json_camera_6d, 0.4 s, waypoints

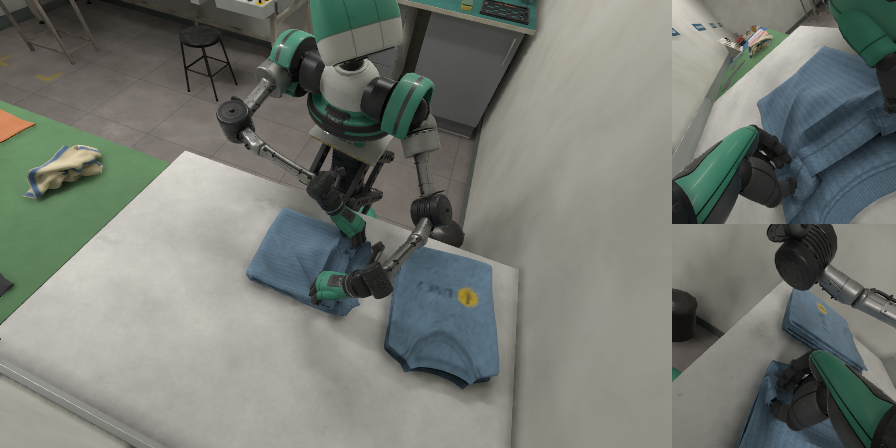R 44 39 985, -8 58 81, 91 38 -18, 20, tips 15 29 124, 21 64 125, 4 64 125, -13 65 122, -28 67 109. L -18 192 867, -8 58 81, 94 31 -13, 20, tips 15 -29 124, 21 -64 125, 4 -64 125, -13 -65 122, -28 -67 110. Base. Camera 856, 7 -58 -81
{"right": {"position": [0.044, 0.039, 0.985], "rotation": [0.414, -0.721, 0.556, 0.907, 0.379, -0.183], "gripper": 0.020, "thumb": [0.015, 0.029, 0.124], "index": [0.021, 0.064, 0.125], "middle": [0.004, 0.064, 0.125], "ring": [-0.013, 0.065, 0.122], "little": [-0.028, 0.067, 0.109]}, "left": {"position": [-0.018, 0.192, 0.867], "rotation": [0.327, -0.755, 0.568, 0.942, 0.311, -0.130], "gripper": 0.020, "thumb": [0.015, -0.029, 0.124], "index": [0.021, -0.064, 0.125], "middle": [0.004, -0.064, 0.125], "ring": [-0.013, -0.065, 0.122], "little": [-0.028, -0.067, 0.110]}, "base": [0.000, 0.000, 0.000]}

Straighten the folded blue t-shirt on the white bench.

{"right": {"position": [0.045, 0.044, 0.992], "rotation": [0.406, -0.729, 0.551, 0.911, 0.370, -0.182], "gripper": 0.020, "thumb": [0.015, 0.029, 0.124], "index": [0.021, 0.064, 0.125], "middle": [0.004, 0.065, 0.125], "ring": [-0.013, 0.065, 0.122], "little": [-0.028, 0.067, 0.109]}, "left": {"position": [-0.019, 0.197, 0.874], "rotation": [0.327, -0.755, 0.568, 0.942, 0.311, -0.130], "gripper": 0.020, "thumb": [0.015, -0.029, 0.124], "index": [0.021, -0.064, 0.125], "middle": [0.004, -0.063, 0.125], "ring": [-0.013, -0.065, 0.122], "little": [-0.028, -0.067, 0.110]}, "base": [0.000, 0.000, 0.000]}
